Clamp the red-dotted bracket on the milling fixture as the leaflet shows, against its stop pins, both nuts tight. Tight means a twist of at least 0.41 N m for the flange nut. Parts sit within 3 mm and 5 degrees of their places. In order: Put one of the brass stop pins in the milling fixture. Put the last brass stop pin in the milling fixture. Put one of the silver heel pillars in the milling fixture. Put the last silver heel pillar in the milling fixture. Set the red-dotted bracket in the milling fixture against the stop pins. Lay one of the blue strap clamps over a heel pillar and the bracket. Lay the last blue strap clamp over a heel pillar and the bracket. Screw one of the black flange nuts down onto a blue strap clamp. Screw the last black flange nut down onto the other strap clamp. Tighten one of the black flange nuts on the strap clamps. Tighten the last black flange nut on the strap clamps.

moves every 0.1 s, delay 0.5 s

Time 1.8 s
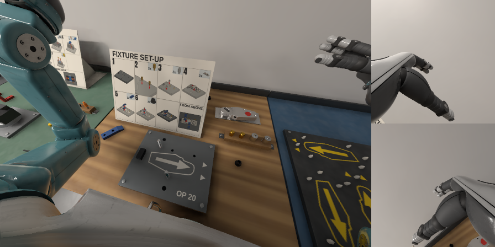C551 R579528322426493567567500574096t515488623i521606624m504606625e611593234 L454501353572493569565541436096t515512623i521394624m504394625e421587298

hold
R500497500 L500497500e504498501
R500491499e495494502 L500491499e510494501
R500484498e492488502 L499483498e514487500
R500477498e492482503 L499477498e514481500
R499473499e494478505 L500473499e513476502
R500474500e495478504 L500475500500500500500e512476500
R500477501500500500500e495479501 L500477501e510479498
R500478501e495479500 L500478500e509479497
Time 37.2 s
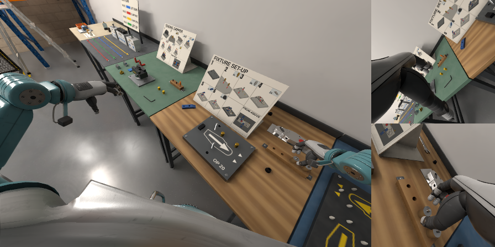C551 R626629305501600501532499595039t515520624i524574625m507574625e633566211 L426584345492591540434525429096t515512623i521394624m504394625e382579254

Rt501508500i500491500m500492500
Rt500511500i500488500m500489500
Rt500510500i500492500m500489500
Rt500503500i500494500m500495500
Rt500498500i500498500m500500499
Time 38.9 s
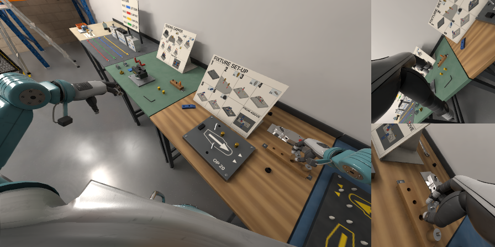C551 R622625308503600507531493595017t515530624i524561625m507563625e633566211 L426584345492591540434525429096t515512623i521394624m504394625e382579254

R457494527508495498500
R457497528505495500500
R458498529503495502500
R458499530500495503500
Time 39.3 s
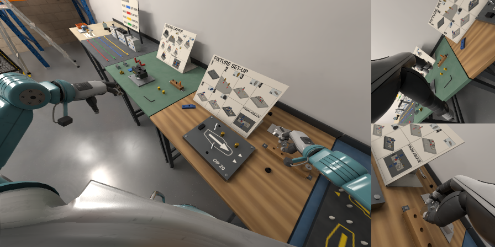C551 R607620317511595530525468592016t515531624i524561625m506562625e628576213 L426584345492591540434525429096t515512623i521394624m504394625e382579254

R458501530497495503500e477511540
R457502530492495503500e476504546
R459503529488495502500
R463505527485496502500
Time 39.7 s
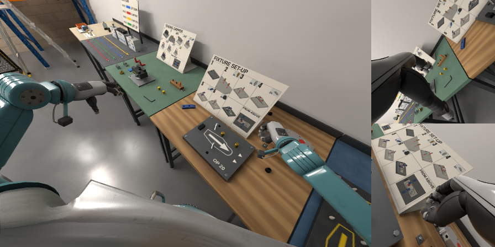C551 R589617330510591540518459589016t515530624i524561625m506562625e618590223 L426584345492591540434525429096t515512623i521394624m504394625e382579254

R467507525483497502500
R470507522484497501500
R474507520485497501500
R480510515489498501500
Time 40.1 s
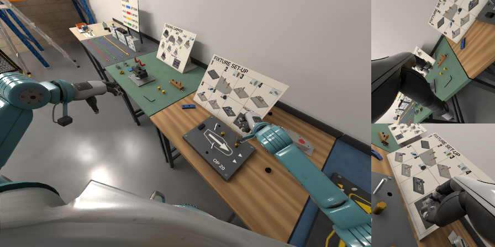C551 R570618342503594533513467593016t515531624i524561625m506562625e607595241 L426584345491591540434525429096t515512623i521394624m504394625e382579254

R487511510493499501500
R494507504496499501500
R498501501
R500500500
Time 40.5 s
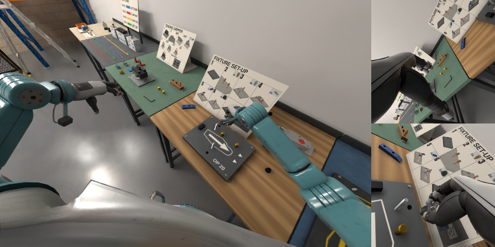C551 R556622352501600510509490599016t515531624i524561625m506562625e594591260 L426584345491591540434525429096t515512623i521394624m504394625e382578254

R500500500501500500500
hold
hold
R500502501
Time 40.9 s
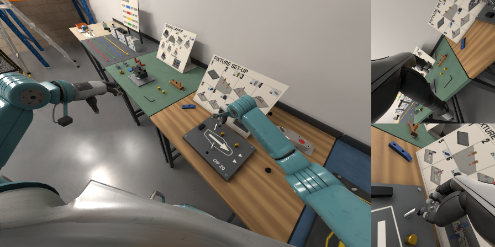C551 R551625355500600499507501600016t515531624i524561625m506562625e587588268 L426584345492591540434525429096t515512623i521394624m504394625e382579254

R500504501
R500505501
R500505500
R500504500
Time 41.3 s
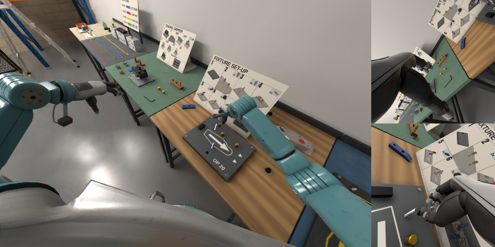C551 R551626355499600500507500600016t515531624i524561625m506562625e587588268 L426584345492591540434525429096t515512623i521394624m504394625e382579254

R500503500
R500502500
R500502500
R500502500
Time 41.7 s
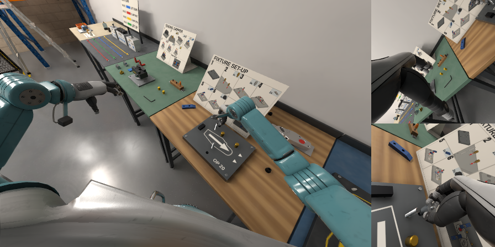C551 R551627355499600500507500600016t515531624i524561625m506562625e586589268 L426584345492591540434525429096t515512623i521394624m504394625e382579254

hold
R500501500
hold
hold
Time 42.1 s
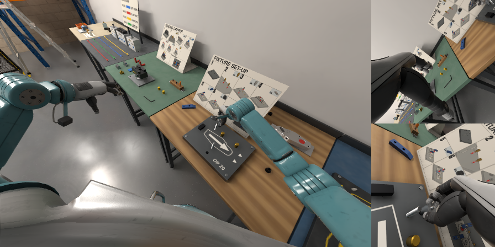C551 R551629355500600500507500600016t515531624i524561625m506562625e586589268 L426584345492591540434525429096t515512623i521394624m504394625e382579254

hold
R500501499
R500503499
R500505500
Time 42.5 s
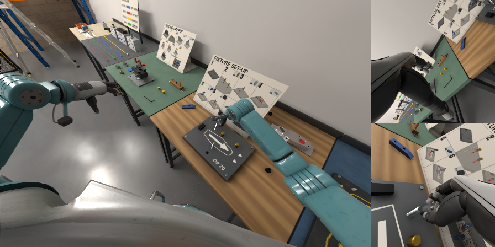C551 R551629355499600500507500600016t515531624i524561625m506562625e586589268 L426584345492591540434525429096t515512623i521394624m504394625e382579254

R500505500
R500505500
R500505500
R500504500
hold
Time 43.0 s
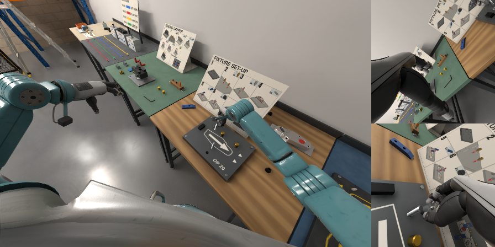C551 R551630355499600500507500600016t515531624i524561625m506562625e586590267 L426584345492591540434525429096t515512623i521394624m504394625e382579254

R500501499
hold
hold
Rt500508498i499496499m500496498
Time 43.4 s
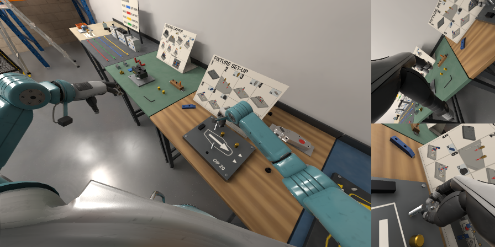C551 R551632355499600500507500600016t515531624i524561625m506562625e585590267 L426584345492591540434525429096t515512623i521394624m504394625e382579254

Rt500499500i500499500m500499500
Ri500501500m500501500
Rt500498500i500501500m500501500
Rt500498500i500502500m500502500
R500501500t500497500i500502500m500503500
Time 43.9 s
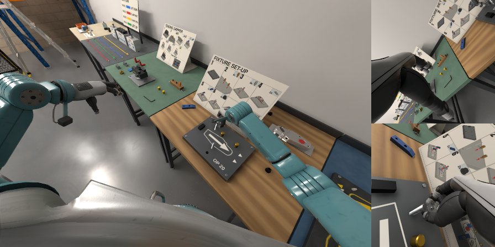C551 R551633355499600500507500600017t514530624i524562626m506563625e585590267 L426584345492591540434525429096t515512623i521394624m504394625e382579254

Rt500492500i500511499m500509500
Ri499512499m500509500
Rt501495500i500508500m500506500
Ri500502500
R502493499501501500500
R505482496503501500500i500499500
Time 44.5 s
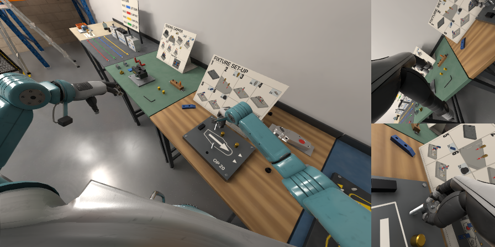C551 R551633355500600500507500600022t514527624i524564626m506565625e585590267 L426584345492591540434525429096t515512623i521394624m504394625e382579254

R513481490507502499500t500499500
R523488482512504499500e528509472
R531495475515506499500
R533498473516506499500
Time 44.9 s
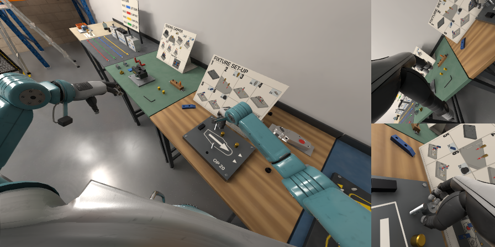C551 R551633355500600500507500600038t515521624i524575625m506574625e585590267 L426584345492591540434525429096t515512623i521394624m504394625e382579254

R535500472516506499500
R537501470515507499500
R540501468512508499500
R542501468508508498500e523496456
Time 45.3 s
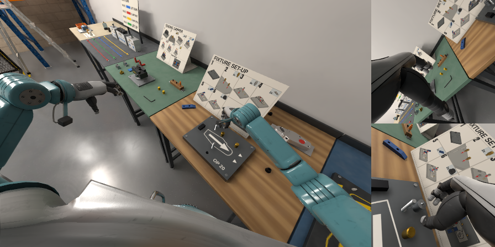C551 R557627351501599511511489599039t515520624i524574625m506574625e593592261 L426585345492591540434525429096t515512623i521394624m504394625e383579254

R542501469505508498500
R541500470502508498500
R541500470499508499500
R542500470498508499500
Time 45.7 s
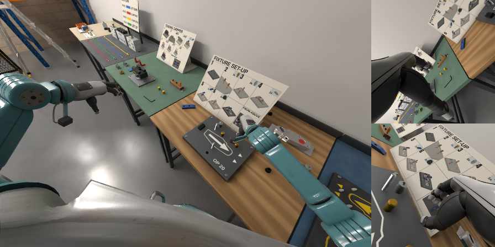C551 R572626340504594533519467592039t515520624i524574625m506574625e604597240 L426585345492591540434525429096t515512623i521394624m504394625e383579254

R542501471496508500500e522475475
R542500471494508502500
R541499472491508504500
R540499473488507506500
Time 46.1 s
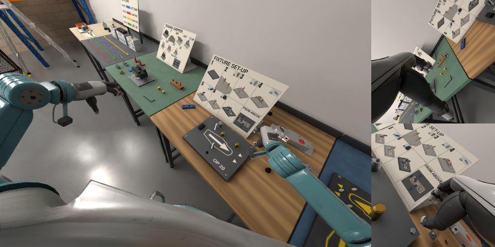C551 R590626327510591540529458586039t515520624i524574625m506574625e614594222 L426584345492591540434525429096t515512623i521394624m504394625e382579254

R539500475486507507500
R537501477485507508500
R534503480486506508500
R530506482487505507500
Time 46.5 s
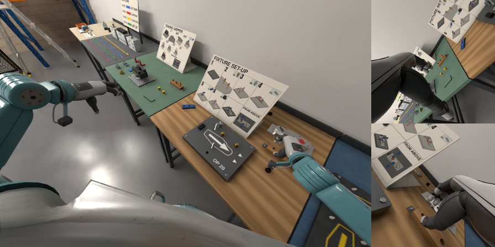C551 R608626314514593534539463584039t515520624i524574625m506574625e623584210 L426584345492591540434525429096t515512623i521394624m504394625e382579254

R521512486491504504500
R510518493495502502500
R503517498
hold
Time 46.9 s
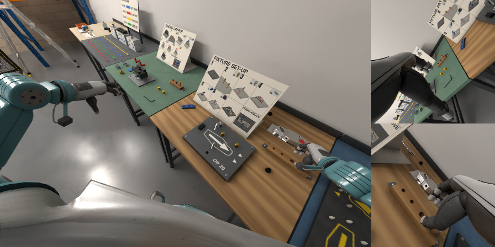C551 R625626302507599514551484585039t515520624i524574625m506574625e632568206 L426584345492591540434525429096t515512623i521394624m504394625e382579254

hold
R499500500
hold
Rt500505500i500495500m501495500
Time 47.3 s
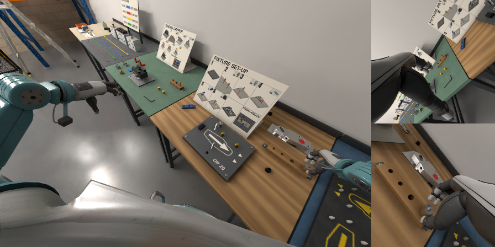C551 R634631296500600500556500583039t515520624i524574625m506574625e633563206 L426584345492591540434525429096t515512623i521394624m504394625e382579254

Rt500510500i500489500m501489500
Rt500511500i500488500m500488500
Rt500509500i500495500m500495500
Rt500502501i500496500m499500500
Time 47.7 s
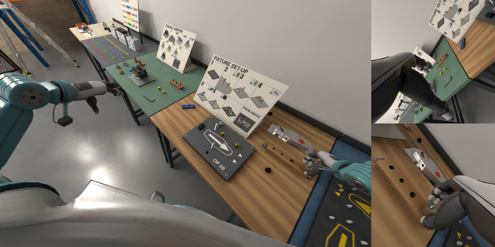C551 R634633296500600500556500583039t515520624i524574625m506574625e633565206 L426584345492591540434525429096t515512623i521394624m504394625e382579254

Rt500501499m500497499
Rt501507497i499494498m500493497
Rt501513495i498492497m500491496
R499494500t501510497i499495498m500494498
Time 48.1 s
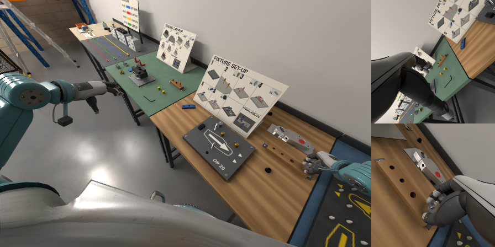C551 R634633296500600500556500583020t515529624i524564626m507564626e633565206 L426584345492591540434525429096t515512623i521394624m504394625e382579254

R498483501t501511497i499494498
R490478509503500499500t501512497m499494498
R478480522506499499500m499493498
R468484532509499499500t501514496i499493498e491528517
R464487537510499498500t501516495i499492498m500492497e486535524
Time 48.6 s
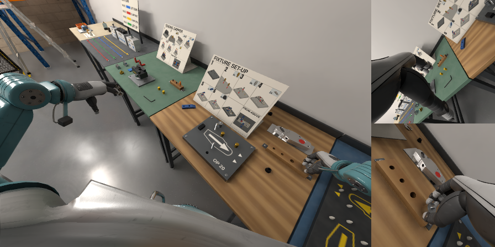C551 R634633296500600500556500583017t515530624i524562625m507562625e633565206 L426584345492591540434525429096t515512623i521394624m504394625e382579254

R462489538510499497500e482537527
R462489537510499498500t501517495i498491497m500491496e479535529
R462490537511499498500e478531530
R461491536511499498500
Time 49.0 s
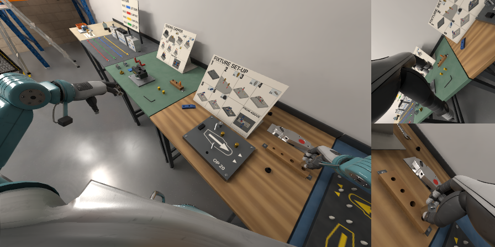C551 R629626301501600504556496583017t515530624i524562625m506562625e633566208 L426584345492591540434525429096t515512623i521394624m504394625e382579254

R459491534510498498500
R457491530509496498500
R454492525508495498500
R451493519507494499500e476513522
